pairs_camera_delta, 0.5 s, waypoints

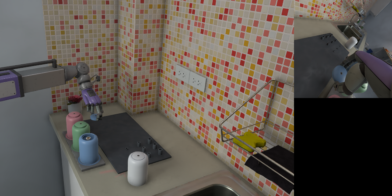R -249 85 1313, -5 91 40, 63 34 -70, 48, tips 15 14 122, 24 77 123, 6 77 123, -8 28 65, -17 31 57. Base. Camera 746, 5 -92 -40

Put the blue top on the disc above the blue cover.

position x=+2 y=+5 z=-126 rotation rx=+0.4 ry=-8.5 rz=-3.9 grip=-15 thumb thumb_x=+1 thumb_y=+12 thumb_z=-2 index index_x=-1 index_y=-7 index_z=+0 middle middle_x=+0 middle_y=-7 middle_z=-1 ring ring_x=+0 ring_y=+0 ring_z=-3 little little_x=+0 little_y=+0 little_z=+0 | base forward=-1 left=+0 turn_left=+0.0
